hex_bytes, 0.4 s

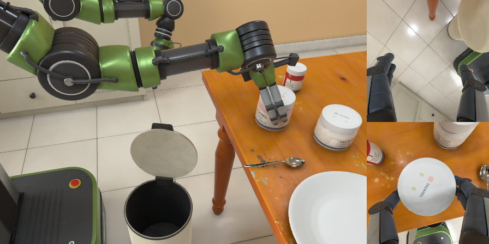R 230 492 612, 42 91 0, 2 0 -100, 92, tips 0 -54 147, 12 55 148, -12 55 148. L -60 634 959, 13 99 -3, -63 6 -77, 126, tips 0 75 145, 12 -74 147, -12 -74 147. Camera 1312, 0 67 74, 100 0 0

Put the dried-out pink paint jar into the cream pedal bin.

80380280D8008008004CC80082E7EF8007C47F38007C47F3801800800800800800000800800800800800800800800800
